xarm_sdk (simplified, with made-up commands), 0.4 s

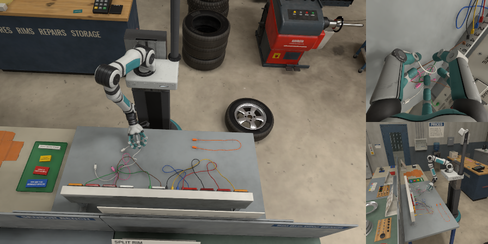R 442 -22 923, 65 25 -71, 75 -34 57, 50, tips 0 -33 147, 31 -10 146, 20 27 146, -19 26 147, -31 -10 146. Base. Camera 1194 247 2393, -55 1 -84, -4 100 4
arm.set_servo_cartesian([441.6, -21.5, 923.0, 141.5, -24.4, 83.5])
arm.set_gripper_position(269)
arm.move_thumb(0.0, -33.1, 146.9)
arm.move_index(31.3, -9.9, 146.5)
arm.move_middle(19.7, 26.7, 146.3)
arm.move_ring(-19.2, 26.5, 146.9)
arm.move_little(-31.0, -9.8, 146.5)
base.move(0.0, 0.0, 0.0)

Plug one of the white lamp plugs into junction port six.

arm.set_servo_cartesian([444.2, -47.3, 925.5, 139.6, -25.3, 68.3])
arm.set_gripper_position(272)
arm.move_index(31.4, -9.9, 146.4)
arm.move_middle(19.8, 26.8, 146.2)
arm.move_ring(-18.6, 25.9, 146.7)
arm.move_little(-31.2, -9.8, 146.5)
base.move(-0.1, -0.1, 0.0)
